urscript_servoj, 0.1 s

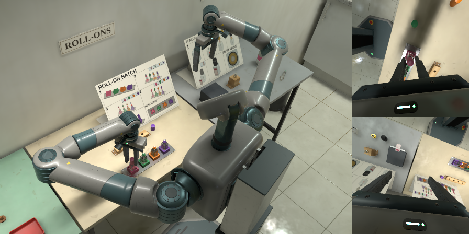R joints 133 75 -105 110 -71 111 -143, 454 -484 1117, 0 -1 -100, 0 100 -1, 128. L joints 91 27 -94 130 -91 87 -146, 424 65 884, 0 0 -100, 94 35 0, 33. Torso joints 643. Base. Camera -240 694 2137, 40 -56 -72, -78 -63 6
servoj([2.3133, 1.3012, -1.8353, 1.9128, -1.2364, 1.9303, -2.4979]) # right
rq_move(0) # right
servoj([1.5878, 0.4634, -1.6341, 2.2691, -1.5959, 1.5138, -2.5529]) # left
rq_move(190) # left
set_torso([0.643])
set_base([0.000, 0.000, 0.0000])

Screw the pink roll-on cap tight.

servoj([2.3061, 1.3080, -1.8397, 1.9227, -1.2436, 1.9199, -2.4971]) # right
servoj([1.5759, 0.4631, -1.6399, 2.2702, -1.6111, 1.5119, -2.2369]) # left
set_torso([0.649])
set_base([0.000, 0.000, 0.0002])
